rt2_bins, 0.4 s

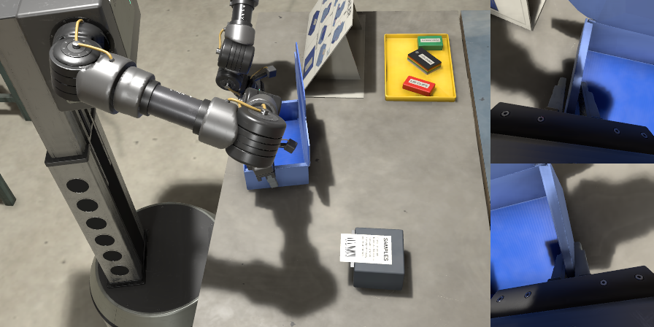R 430 -193 24, 20 -1 -98, -1 -100 1, 8. L 451 52 28, 48 4 -87, -2 -100 -6, 22. Base. Camera 422 -1224 1259, -4 67 -75, 99 -6 -11

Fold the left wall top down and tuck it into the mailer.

0 128 128 128 128 128 128 255 128 130 123 140 128 129 206 128 128 128
